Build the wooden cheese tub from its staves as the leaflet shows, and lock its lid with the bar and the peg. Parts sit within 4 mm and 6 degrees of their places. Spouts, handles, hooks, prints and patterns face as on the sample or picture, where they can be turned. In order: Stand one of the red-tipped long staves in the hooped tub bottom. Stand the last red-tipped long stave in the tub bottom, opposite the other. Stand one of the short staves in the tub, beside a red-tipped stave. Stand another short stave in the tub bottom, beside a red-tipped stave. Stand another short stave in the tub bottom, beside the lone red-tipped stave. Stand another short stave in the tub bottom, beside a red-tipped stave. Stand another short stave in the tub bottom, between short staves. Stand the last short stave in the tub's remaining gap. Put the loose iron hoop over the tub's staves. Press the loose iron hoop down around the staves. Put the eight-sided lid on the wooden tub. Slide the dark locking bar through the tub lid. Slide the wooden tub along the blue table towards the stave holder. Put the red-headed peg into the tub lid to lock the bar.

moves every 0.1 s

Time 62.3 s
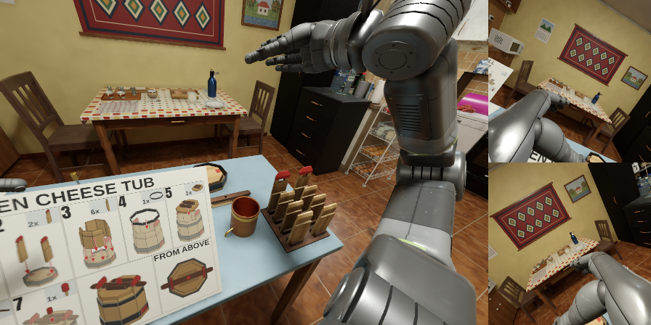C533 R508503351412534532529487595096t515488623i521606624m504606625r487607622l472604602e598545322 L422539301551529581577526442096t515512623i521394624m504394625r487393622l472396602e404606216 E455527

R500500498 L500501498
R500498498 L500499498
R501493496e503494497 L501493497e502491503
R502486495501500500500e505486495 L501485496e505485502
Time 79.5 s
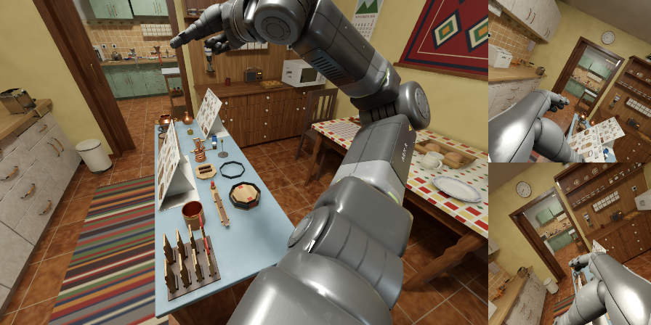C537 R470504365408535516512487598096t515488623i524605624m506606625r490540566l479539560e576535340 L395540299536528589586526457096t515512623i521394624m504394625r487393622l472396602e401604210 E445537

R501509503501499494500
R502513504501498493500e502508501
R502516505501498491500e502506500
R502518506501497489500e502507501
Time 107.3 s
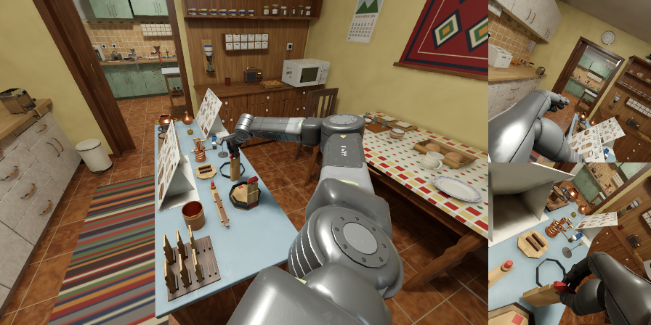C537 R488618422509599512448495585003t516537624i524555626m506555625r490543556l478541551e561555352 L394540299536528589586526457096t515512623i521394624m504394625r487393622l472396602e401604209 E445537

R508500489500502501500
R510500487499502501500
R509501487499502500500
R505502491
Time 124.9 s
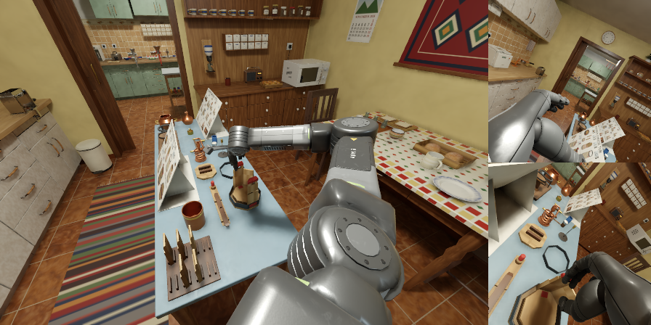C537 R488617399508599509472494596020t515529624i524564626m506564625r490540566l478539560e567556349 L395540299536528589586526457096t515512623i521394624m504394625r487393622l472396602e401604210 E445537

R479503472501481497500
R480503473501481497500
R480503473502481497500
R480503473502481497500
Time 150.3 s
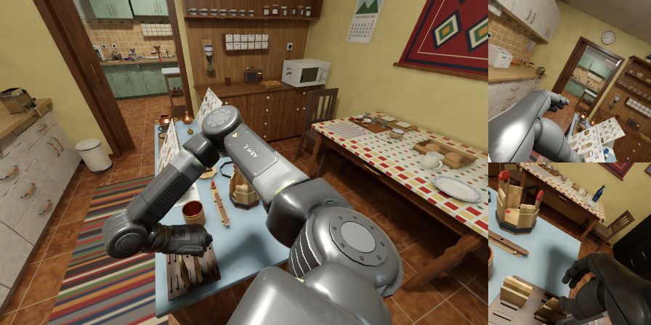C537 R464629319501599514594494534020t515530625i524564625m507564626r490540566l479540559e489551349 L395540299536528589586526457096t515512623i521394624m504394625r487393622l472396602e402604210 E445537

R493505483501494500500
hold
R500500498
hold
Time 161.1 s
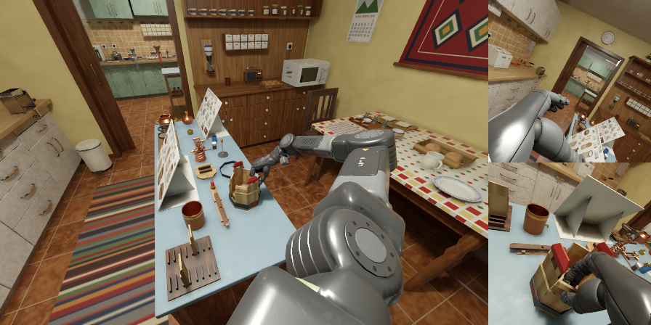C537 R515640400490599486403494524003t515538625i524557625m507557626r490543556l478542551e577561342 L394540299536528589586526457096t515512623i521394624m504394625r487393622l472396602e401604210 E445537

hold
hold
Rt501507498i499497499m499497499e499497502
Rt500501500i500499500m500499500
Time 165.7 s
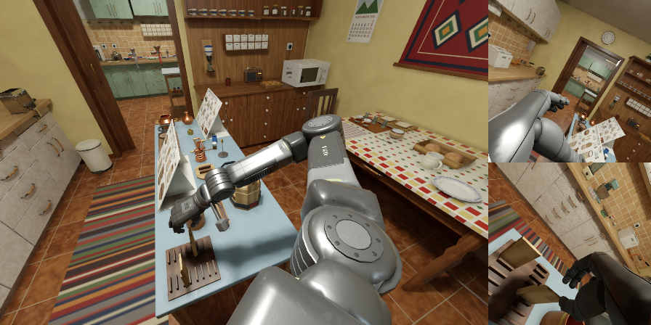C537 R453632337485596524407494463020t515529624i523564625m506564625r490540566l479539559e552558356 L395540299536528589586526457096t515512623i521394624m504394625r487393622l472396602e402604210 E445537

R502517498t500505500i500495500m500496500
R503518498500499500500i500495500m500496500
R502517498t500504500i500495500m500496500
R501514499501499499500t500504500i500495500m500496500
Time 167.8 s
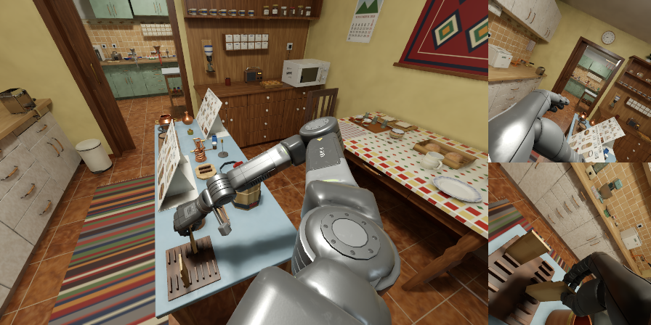C537 R454637338485596524408495462004t515537624i524555625m506556625r491541558l479541552e552559355 L395540299536528589586526457096t515512623i521394624m504394625r487393622l472396602e402604210 E445537

R502450502500499500500
R505447508500497500500
R511454519500497500500r500501499
R518467533500497500500
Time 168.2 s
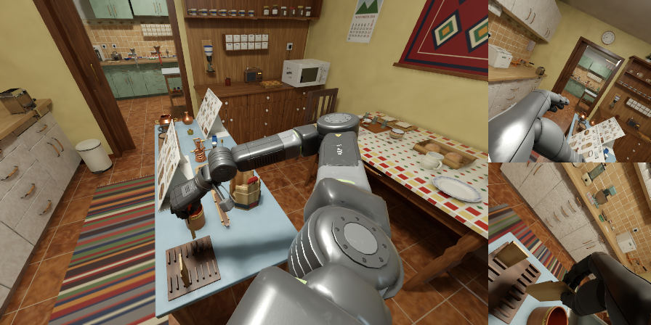C537 R456615342484596523409495459004t515537624i524555625m506556625r490542557l478541551e560555353 L395540299536528589586526457096t515512623i521394624m504394625r487393622l472396602e402604210 E445537

R523485543500497500500
R525502547500496500500
R526513547500496499500
R525517547500496499500
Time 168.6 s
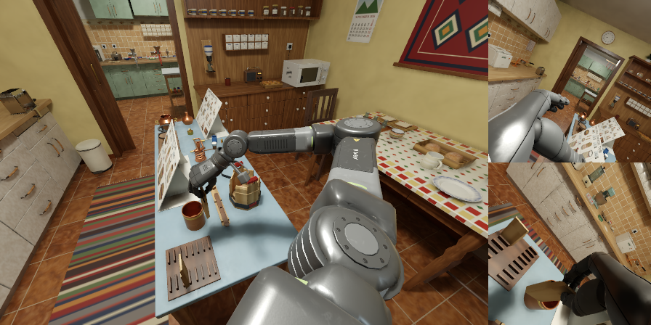C537 R464613358483596522411495455004t515537624i524555625m506556625r490542556l478541551e568556348 L395540299536528589586526457096t515512623i521394624m504394625r487393622l472396602e401604210 E445537

R524518547501497500500
R525518547501497500500
R524518545501497500500
R523518544501497500500
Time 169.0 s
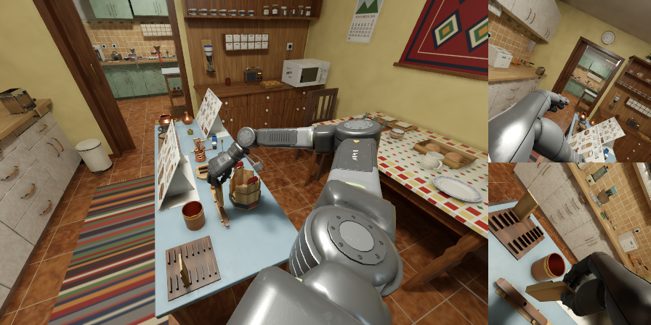C537 R475621378482596521413495452004t515537624i524555625m506556625r490542556l478541551e569557348 L395540299536528589586526457096t515512623i521394624m504394625r487393622l472396602e401604210 E445537

R519518537501497500500
R514516526
R509511515e491498505 Le500500501
R504504506
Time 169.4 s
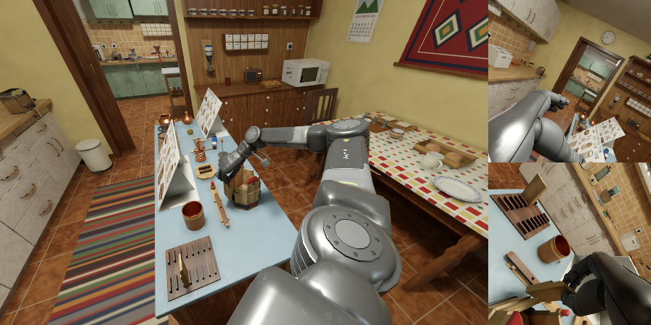C537 R482630392482596521414495449004t515537624i524555625m506556625r490542556l478541551e564557350 L394540299536528589586526457096t515512623i521394624m504394625r487393622l472396602e401604209 E445537

hold
hold
hold
hold
hold
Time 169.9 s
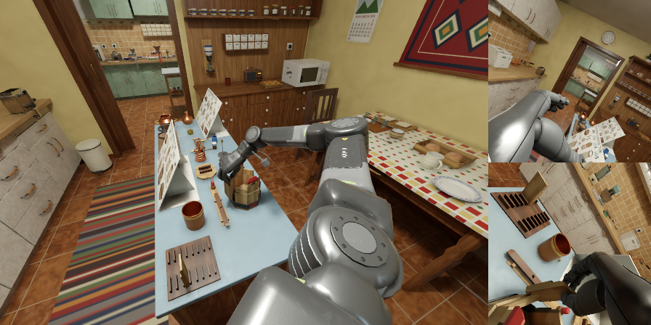C537 R482629393482596522414495449004t515537624i524555625m506556625r490542556l478541551e564557351 L394540299536528589586526457096t515512623i521394624m504394625r487393622l472396602e401604210 E445537

R501499498
hold
hold
R500498498
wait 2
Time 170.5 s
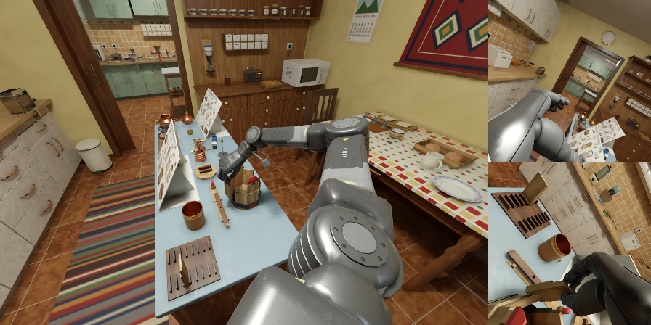C537 R482629393482596522414495449004t515537624i524555625m506556625r490542556l478541551e564557350 L395540299536528589586526457096t515512623i521394624m504394625r487393622l472396602e401604210 E445537

R505499502500502500500
R510501504500503499500
R512502505500504499500
R510502504500503499500
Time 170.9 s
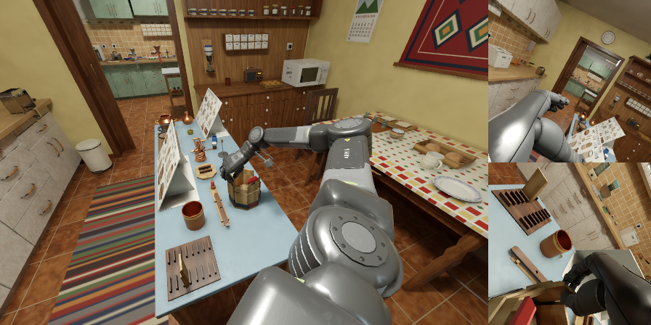C537 R485630395483596522412496452004t515537624i524555625m506556625r490542556l478541551e566557350 L395540299536528589586526457096t515512623i521394624m504394625r487393622l472396602e401604210 E445537

R506503503500502500500
R503504500
R500506499
R500508499
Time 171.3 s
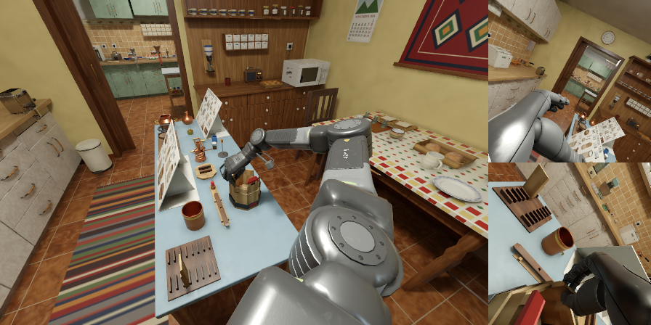C537 R487633396484596522412496453004t515537624i524555625m506556625r490542556l478541551e566557350 L395540299536528589586526457096t515512623i521394624m504394625r487393622l472396602e401604210 E445537

R500510499
R500512498
R499512498
R500511498
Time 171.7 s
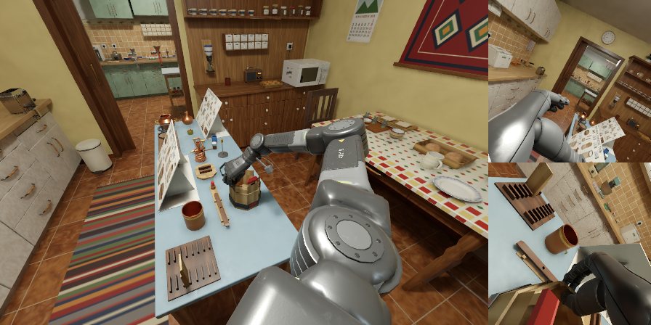C537 R487639396484596522412496453004t515537624i524555625m506556625r490542556l478541551e564558351 L394540299536528589586526457096t515512623i521394624m504394625r487393622l472396602e401604210 E445537

R500506499
hold
R500499498
hold
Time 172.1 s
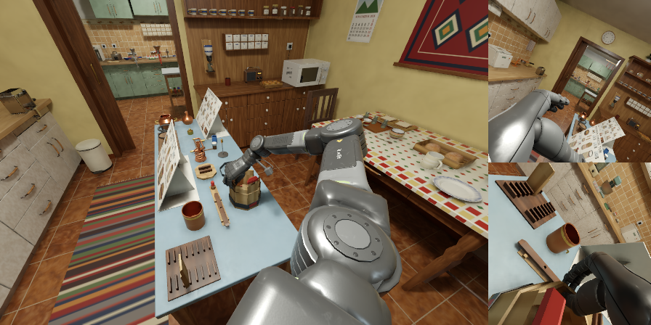C537 R487640396484596522412496453004t515537624i524555625m506556625r490542556l478541551e563558351 L394540299536528589586526457096t515512623i521394624m504394625r487393622l472396602e401604210 E445537

hold
Rt501506498i499497499m500497499
Rt501500500i500499500m500499500
Rt500499500i500501500m500501500
R500499499t500499500i500502500m500502500
Rt500498500i500503500m500503500
Rt500498500i500503500m500503500
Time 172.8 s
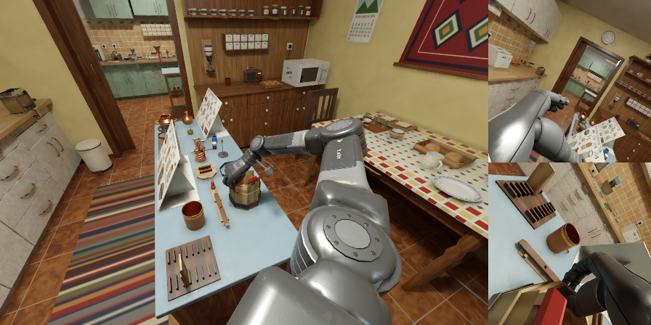C537 R487640396484596522412496453009t514534624i524558626m506559625r490542556l478541551e563558351 L395540299536528589586526457096t515512623i521394624m504394625r487393622l472396602e401604210 E445537

Rt500494500i500507500m500505500r500499502l500499501
Rt500496500m500505500r500498506l501498505
Rl500499504
Rt501499500l500499503
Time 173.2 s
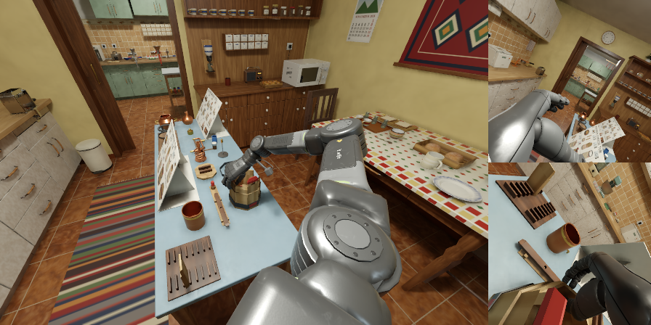C537 R487640396484596522412496453019t514530624i524564626m506564625r490540562l478540555e563558351 L395540299536528589586526457096t515512623i521394624m504394625r487393622l472396602e401604210 E445537

Rr500500502l500500502
Rr500500502
R500492499r500500502
R500482499r500500502l500500502
R496474491499500500500r500500502
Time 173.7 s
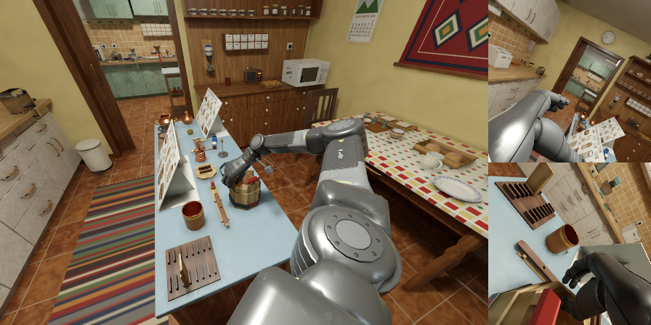C537 R487637396484596522412496453019t515530624i524564626m506564625r490540564l478540557e564558350 L395540299536528589586526457096t515512623i521394624m504394625r487393622l472396602e401604210 E445537

R491472477498501499500r500500502
R485477463497501498500l501500501
R481486455495501497500
R479493451493501497500
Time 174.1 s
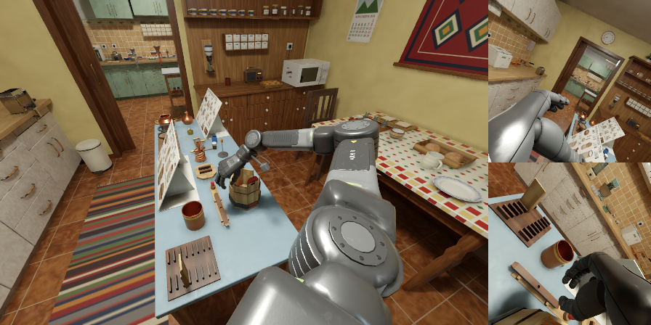C537 R482629385486597519411496454020t515530624i524564626m506564625r490540566l479540559e569557348 L394540299536528589586526457096t515512623i521394624m504394625r487393622l472396602e401604210 E445537

R478497450492502497500
R478498450492502497500
R478498449492502497500
R478498450493501497500
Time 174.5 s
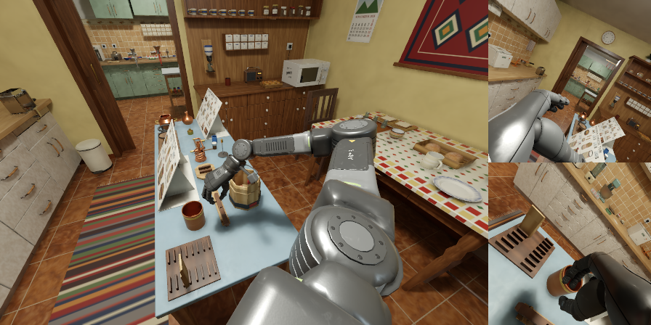C537 R473628362491599508410495457020t515530624i524564626m506564625r490540566l479540559e567557349 L395540299536528589586526457096t515512623i521394624m504394625r487393622l472396602e401604210 E445537

R478499450493501497500e485496509
R478499449492502497500e481495510
R478498449492502497500e478494510 Le500499500
R479499450492502497500
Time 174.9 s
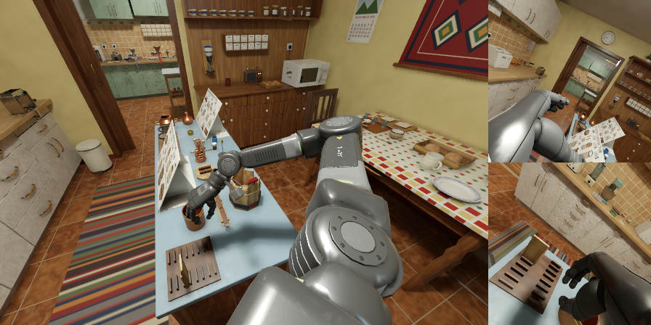C537 R464629341496600498409495460020t515530624i524564626m506564625r490540566l479540559e560556353 L395541299536528589586526457096t515512623i521394624m504394625r487393622l472396602e402604210 E445537

R479499451492502497500
R479500451493502497500
R480501453494501498500e466495510 Le499500500
R483503459495501499500e469495508
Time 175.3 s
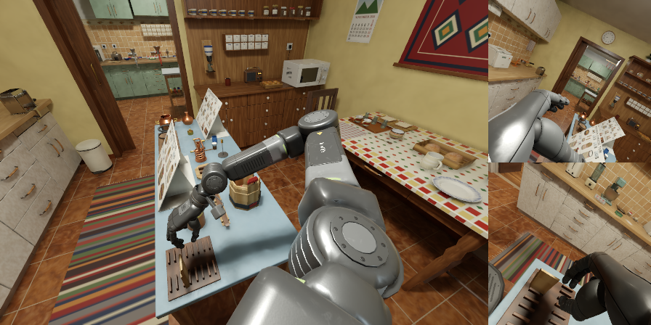C537 R456629321500599488408495462020t515530624i524564626m506564625r490540566l479540559e547554357 L395540299536528589586526457096t515512623i521394624m504394625r487393622l472396602e402604210 E445537

R487504469
R492504480498501500500
hold
R500500497
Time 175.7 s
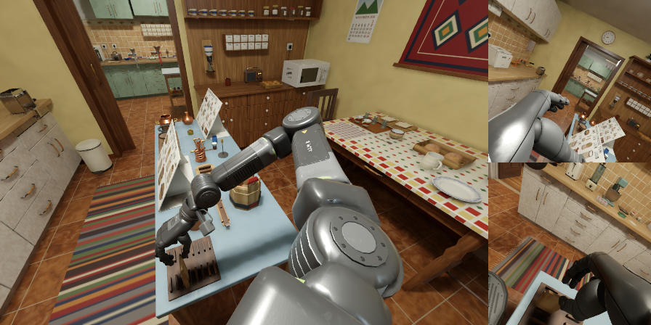C537 R452631313501599485407495463020t515530624i524564626m506564625r490540566l479540559e539554358 L395540299536528589586526457096t515512623i521394624m504394625r487393622l472396602e402604210 E445537

hold
hold
hold
hold
R501505499
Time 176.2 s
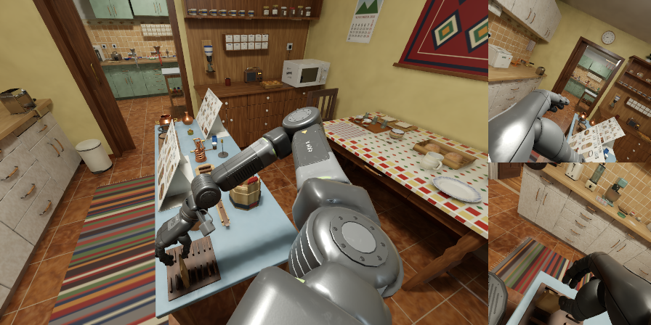C537 R452631313500599484407494463020t515530624i524564626m506564625r490540566l479540559e539554358 L395540299536528589586526457096t515512623i521394624m504394625r487393622l472396602e402604210 E445537

R501511499501500500500t500503500i500497500m500497500
R501517499t500505500i500494500m500495500
R501518498
R501517498t500504500i500494500m500495500
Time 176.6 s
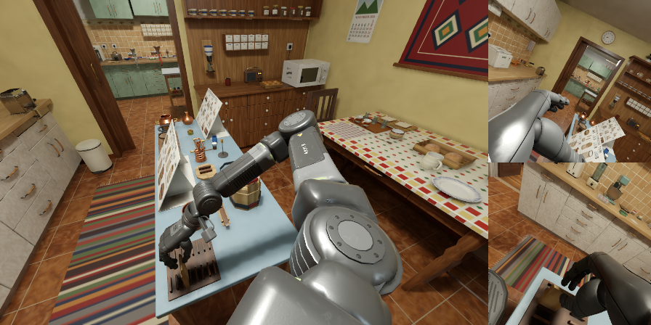C537 R452638312501599485407495463010t515534624i524559626m506560625r490540566l479540559e537557359 L395540299536528589586526457096t515512623i521394624m504394625r487393622l472396602e402604210 E445537

R501514498t500504500i500494500m500495500
Rt500504500i500494500m500495500
R500502499t499500500i500497500m500495500
R500499499t500503499i499497499m500499499
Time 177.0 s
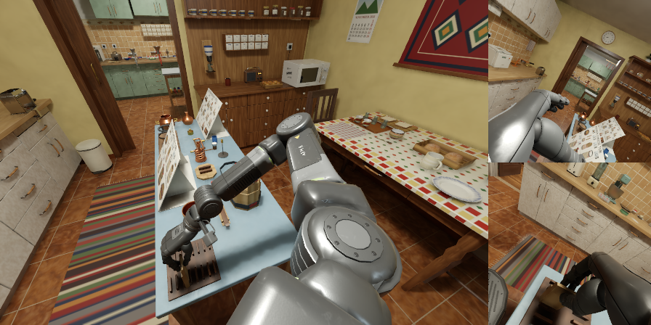C537 R452641312500599485407495463006t515535625i525555626m506556626r490540566l479540559e536558359 L395540299536528589586526457096t515512623i521394624m504394625r487393622l472396602e402604210 E445537

Rt501509497i498496498m500498498r500500498l500500499
Rt501515495i498494497m500497497r500500497l500500497
R500494499m499495497
R500484499i499493498r500500497
